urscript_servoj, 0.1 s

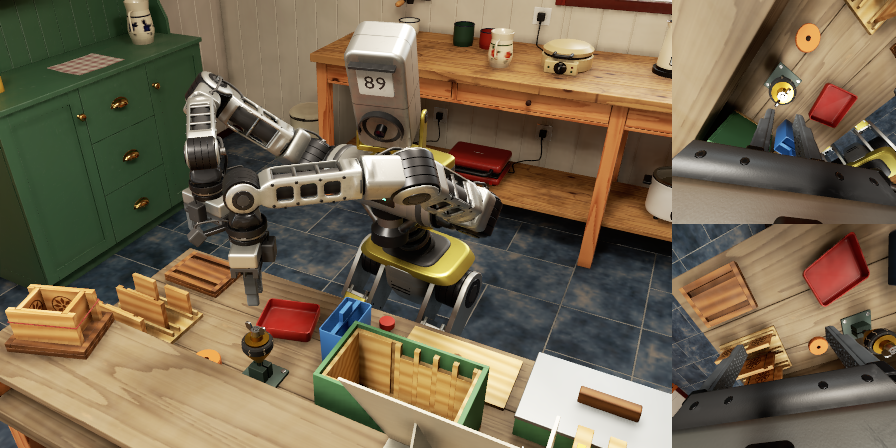R joints 141 36 -126 99 -52 84 -132, 420 -182 991, 0 0 -100, 0 100 0, 110. L joints 129 -1 -125 55 -39 90 -13, 508 18 1012, -1 0 -100, -82 -57 1, 27. Torso joints 275. Base. Camera 1100 675 1687, -67 -53 -52, -61 79 -2
servoj([2.4604, 0.6365, -2.1931, 1.7361, -0.9021, 1.4747, -2.2993]) # right
rq_move(0) # right
servoj([2.2526, -0.0125, -2.1893, 0.9528, -0.6734, 1.5707, -0.2328]) # left
rq_move(192) # left
set_torso([0.275])
set_base([0.000, 0.000, 0.0000])

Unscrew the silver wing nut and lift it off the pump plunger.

servoj([2.4609, 0.6362, -2.1928, 1.7361, -0.9010, 1.4757, -2.2993]) # right
servoj([2.2308, -0.0186, -2.1858, 0.9450, -0.6912, 1.5520, -0.1783]) # left
set_base([0.000, 0.000, -0.0001])
